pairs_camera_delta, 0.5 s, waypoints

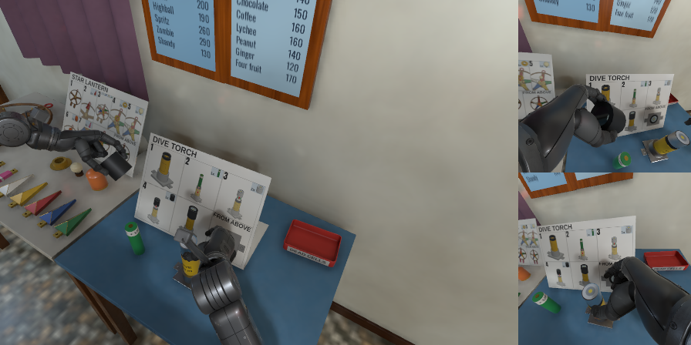R -147 174 713, -63 23 74, 56 -53 64, 41, tips 15 8 124, 15 85 126, 6 43 74, -10 40 66, -21 39 59. L -392 -25 785, 61 73 32, -35 61 -71, 51, tips 15 -13 124, 24 -79 126, 7 -79 125, -10 -43 56, -22 -42 51. Base. Camera 819, 7 -74 -67

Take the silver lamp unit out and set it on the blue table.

R: position x=-20 y=+8 z=+24 rotation rx=+0.0 ry=-0.1 rz=+0.1 grip=-9 thumb thumb_x=+0 thumb_y=+7 thumb_z=+0 index index_x=+0 index_y=-6 index_z=+0 middle middle_x=+0 middle_y=+0 middle_z=+0 little little_x=+0 little_y=+0 little_z=+0 | L: position x=+0 y=+0 z=+0 grip=-15 thumb thumb_x=+3 thumb_y=-23 thumb_z=-4 index index_x=-2 index_y=+11 index_z=-2 middle middle_x=+0 middle_y=+12 middle_z=-3 ring ring_x=+0 ring_y=+1 ring_z=+0 little little_x=+0 little_y=+0 little_z=+0 | base forward=+0 left=+0 turn_left=+0.0
